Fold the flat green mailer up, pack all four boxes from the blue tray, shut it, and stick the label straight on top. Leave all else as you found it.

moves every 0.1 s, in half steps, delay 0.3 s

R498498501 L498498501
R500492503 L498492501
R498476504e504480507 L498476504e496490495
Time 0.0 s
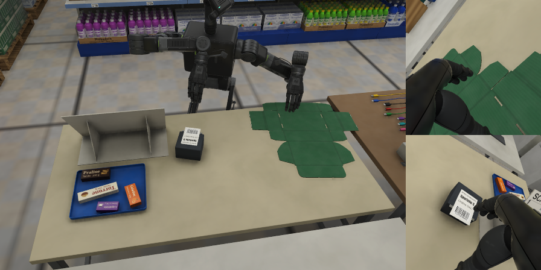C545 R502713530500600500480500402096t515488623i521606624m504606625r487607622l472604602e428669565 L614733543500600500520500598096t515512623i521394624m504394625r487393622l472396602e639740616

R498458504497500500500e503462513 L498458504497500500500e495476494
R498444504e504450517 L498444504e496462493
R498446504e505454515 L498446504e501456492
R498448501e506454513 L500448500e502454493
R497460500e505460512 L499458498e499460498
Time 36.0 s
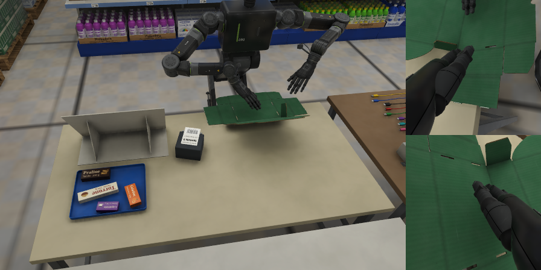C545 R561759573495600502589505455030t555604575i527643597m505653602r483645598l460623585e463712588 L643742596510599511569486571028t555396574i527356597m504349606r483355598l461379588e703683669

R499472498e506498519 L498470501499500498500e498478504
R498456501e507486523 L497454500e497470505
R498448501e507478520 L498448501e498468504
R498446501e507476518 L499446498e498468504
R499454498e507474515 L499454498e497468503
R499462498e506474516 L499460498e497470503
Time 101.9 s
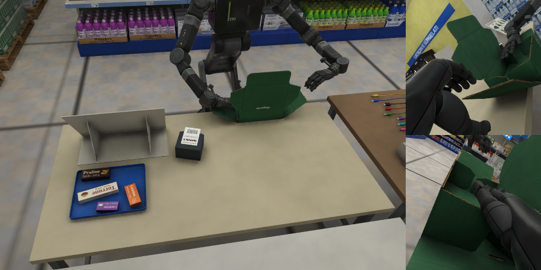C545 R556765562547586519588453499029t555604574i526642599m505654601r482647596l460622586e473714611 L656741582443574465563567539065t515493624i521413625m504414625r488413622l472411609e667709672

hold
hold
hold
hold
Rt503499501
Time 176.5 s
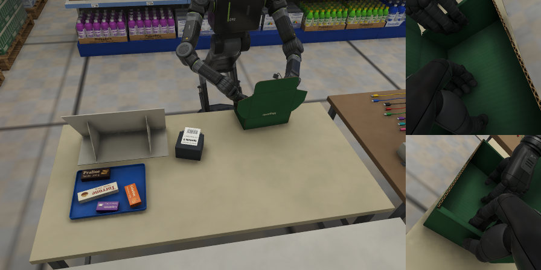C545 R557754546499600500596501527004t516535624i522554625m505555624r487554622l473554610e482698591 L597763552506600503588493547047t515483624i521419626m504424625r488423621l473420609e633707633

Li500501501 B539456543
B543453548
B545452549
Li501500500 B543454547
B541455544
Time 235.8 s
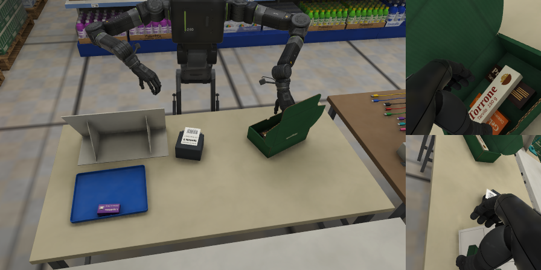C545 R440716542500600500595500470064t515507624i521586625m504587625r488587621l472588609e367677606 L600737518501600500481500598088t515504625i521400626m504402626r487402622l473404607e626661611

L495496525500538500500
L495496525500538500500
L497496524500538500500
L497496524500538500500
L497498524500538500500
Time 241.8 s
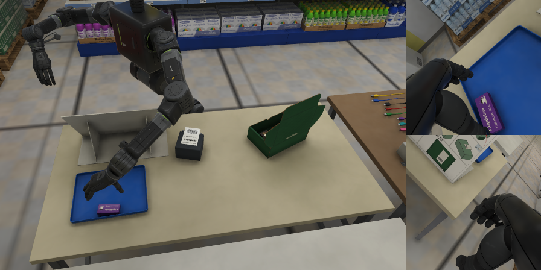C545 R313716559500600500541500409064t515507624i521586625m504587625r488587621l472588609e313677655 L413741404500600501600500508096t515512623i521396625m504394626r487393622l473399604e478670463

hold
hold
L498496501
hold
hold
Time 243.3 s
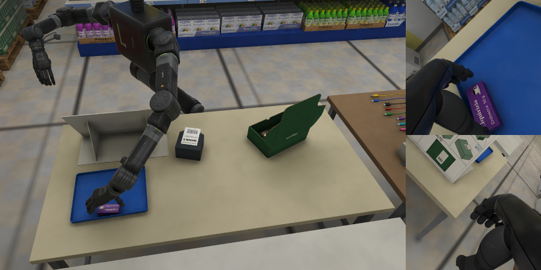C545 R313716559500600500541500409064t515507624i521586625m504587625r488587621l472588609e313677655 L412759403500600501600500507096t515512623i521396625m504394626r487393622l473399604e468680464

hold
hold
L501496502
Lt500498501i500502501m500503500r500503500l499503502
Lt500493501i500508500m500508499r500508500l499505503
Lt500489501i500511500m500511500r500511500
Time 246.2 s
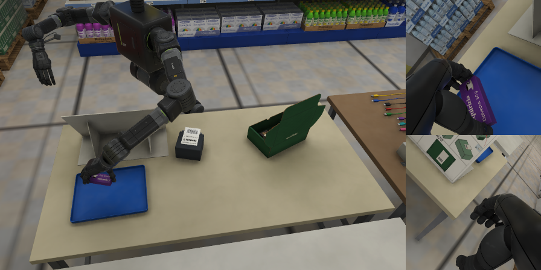C545 R313716559500600500541500409064t515507624i521586625m504587625r488587621l472588609e313677655 L405735426500600499598500480081t515500626i521405626m504404625r487407621l472406607e487665464

hold
hold
hold
hold
B498501502
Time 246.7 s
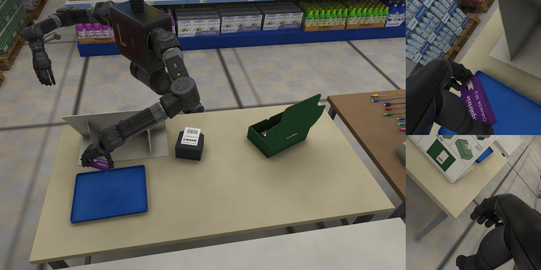C545 R313716559500600500541500409064t515507624i521586625m504587625r488587621l472588609e313677655 L402734438500600500596500471081t516501626i521405626m504404626r487408622l472406607e488664465

B493503510
B486507521
Lt499484501m500504500r501501500l500501501 B478511532
B470514542
B463517552
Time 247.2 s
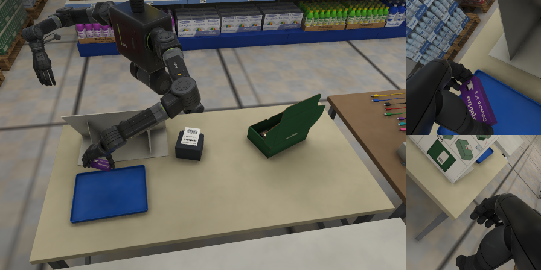C545 R315717557501600500543500410064t515507624i521586625m504587625r488587621l472588609e314677653 L406735438500600501596500473081t516501626i521405626m504404626r487408622l472406607e495664468

B458519560
B453521568
B448522574
B445524578
B444524580
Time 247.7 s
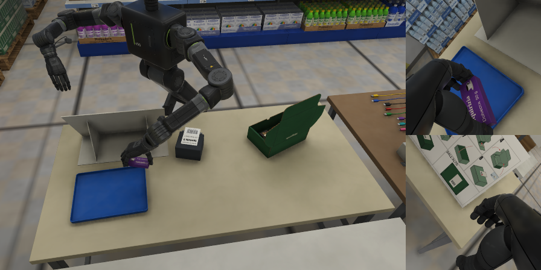C545 R341716545500600500558500419064t515507624i521586625m504587625r488587621l472588609e323677638 L453734444500600500600500491081t515501625i521405626m504404626r487408622l472406608e537664492

L500496503 B442524582
B443524581
L497496503499500498500 B444524578
L497496503 B448522574
B452520568
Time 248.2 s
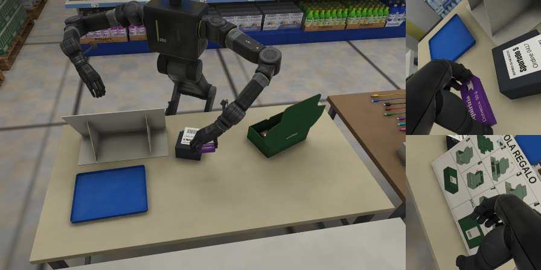C545 R386716535500600501579500439064t515507624i521586625m504587625r488587621l472588609e342677618 L522734471499600500598500520081t515501625i521405626m504404626r487408622l472407608e589664542

B456519563
B462517555
B469515546
B476512535
Lt501484501r501502500 B484508523
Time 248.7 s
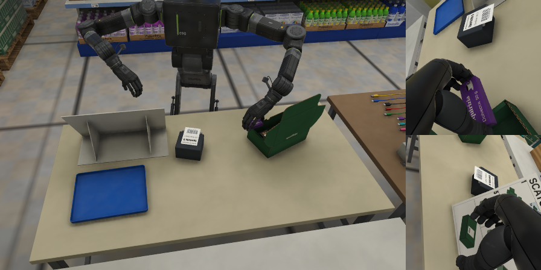C545 R425716539500600500592500461064t515507624i521586625m504587625r488587621l472588609e361677608 L573734511500600500590500544081t515501625i521405626m504404626r487408622l472407608e619664593

B491504512
hold
hold
hold
hold
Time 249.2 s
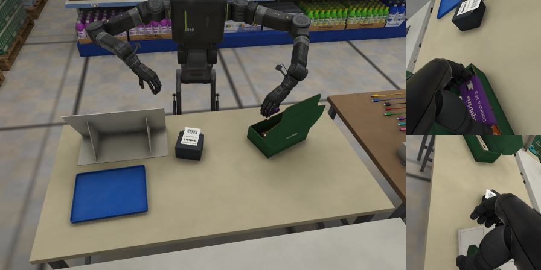C545 R440716542500600500596500470064t515507624i521586625m504587625r488587621l472588609e367677605 L590734529500600500585500553081t515501625i521405626m504404626r487408622l472407608e626664611

hold
hold
hold
hold
L518502469
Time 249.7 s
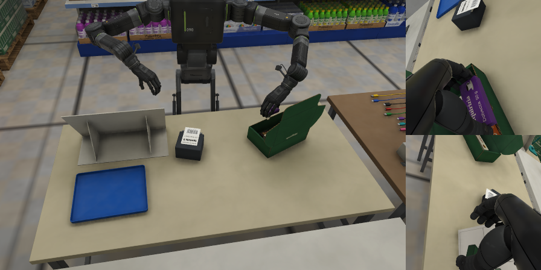C545 R440716542500600500595500470064t515507624i521586625m504587625r488587621l472588609e367677605 L589734528500600500585500553081t515501625i521405626m504404626r487408622l472407608e626664611

L538508436
L543520424
L538536431
L526558454
L513574478
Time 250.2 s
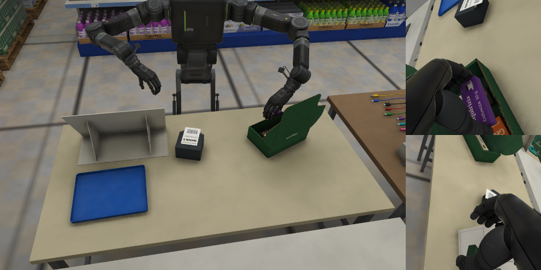C545 R440716542500600500595500470064t515507624i521586625m504587625r488587621l472588609e367677605 L595736520500600500585500553081t515501625i521405626m504404626r487408622l472407608e621668602

L506560495
L501530502e489512491
L501508502
L498500501
hold
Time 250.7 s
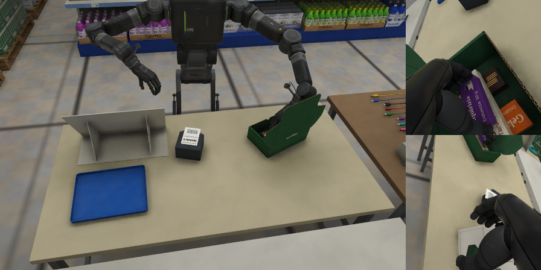C545 R440716542500600500595500470064t515507624i521586625m504587625r488587621l472588609e367677605 L600750511500600500585500553081t515501625i521405626m504404626r487408622l472407608e613676593

hold
hold
hold
Lt500488501i499509501m500502500
L500494503t500496500i500503500m500501500r500501500
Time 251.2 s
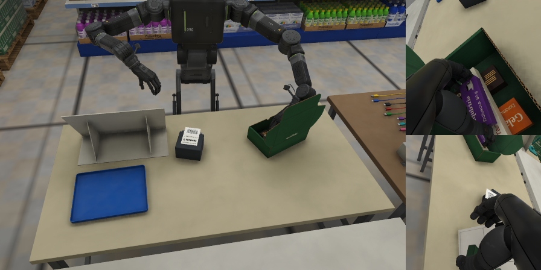C545 R440716542500600500595500470064t515507624i521586625m504587625r488587621l472588609e367677605 L600751511500600500585500553081t515501625i521406626m504405626r487408622l472407608e612676593

L500492503t500501500i500499500m500499500r500499500
L498484501t500501500i500498500m500498500r500498500l500499499
L497450505t500501500i500498500m500498500r500497500l500498499
L490412513t500502500i500498500m500497500r500497500l500497499
L471402530500508500500t500506499i500494499m500493500r500492500l500493497
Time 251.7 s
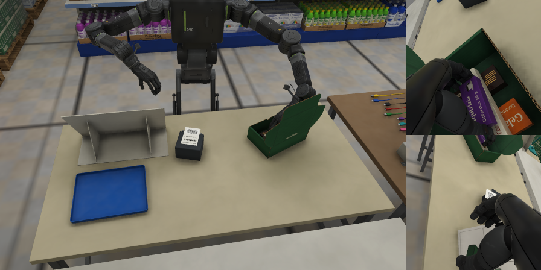C545 R440716542500600500595500470064t515507624i521586625m504587625r488587621l472588609e367677605 L600751512500600500585500553084t515503625i521404626m504404626r487408622l472407608e613676593

L448414547500516500500t500507499i500493499m500492500r500491500l499489494e534452537
L434434559500520500500t500506499i500494499r501491500l500492496e530460538
L427442565501522502500m500497499r500494499l500494497e526468536
L424448568501524502500r500497499
L428452564501524502500t500501500
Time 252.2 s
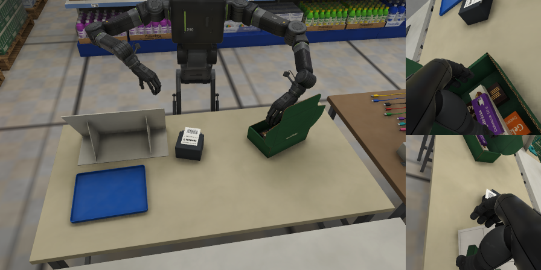C545 R440716542500600500595500470064t515507624i521586625m504587625r488587621l472588609e367677605 L592731518501600499589500546096t515510624i521396625m504395626r487398622l472400605e621664602

L456468540t500501500i500498499
hold
L498498501
hold
L500498500500502500500 B500500501
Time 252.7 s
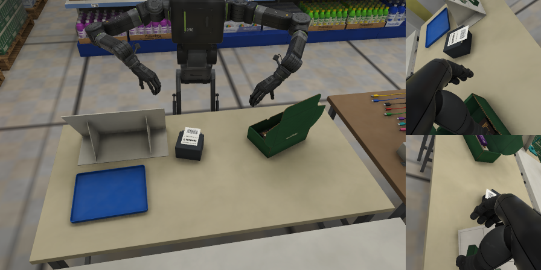C545 R440716542500600500595500470064t515507624i521586625m504587625r488587621l472588609e367678605 L576720532500600499595500531096t515512623i521397625m504393625r487394621l472396603e625660608

B503503508
L500498503500500500500 B508508521
B514514536
B519519549
B524524561
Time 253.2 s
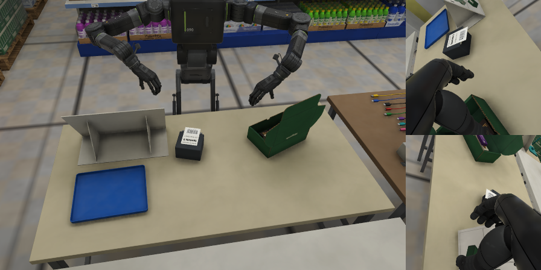C545 R442716541500600500596500472064t515507624i521586625m504587625r488587621l472588609e370677600 L578720533500600500595500532096t515512623i521398625m504393625r487394621l472396603e627660610

B526527568
B527529573
B528529574
B526527571
B524525565
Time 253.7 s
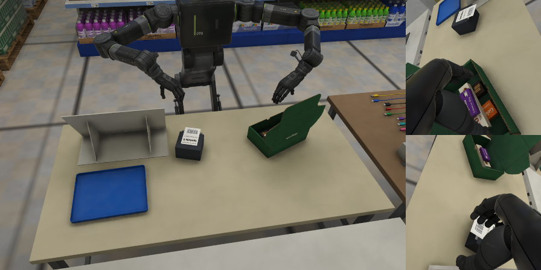C545 R478716521500600500600500492064t515507624i521586625m504587625r488587621l472588609e397678563 L613720542500600500586500551096t515512623i521398625m504393625r487394621l472396603e646660630

L497496503 B521522556
B517517544
B511511529
B505505514
hold
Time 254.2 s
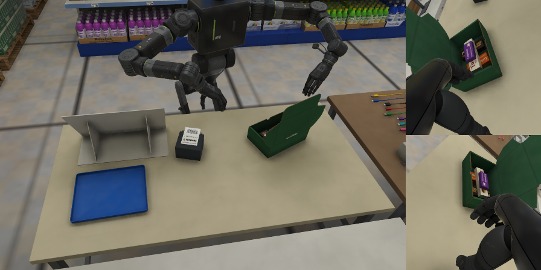C545 R522716509499600500599500516064t515507624i521586625m504587625r488587621l472588609e431677532 L649720561500600500571500570096t515512623i521398625m504393625r487394621l472396603e659660653

hold
hold
hold
hold
hold
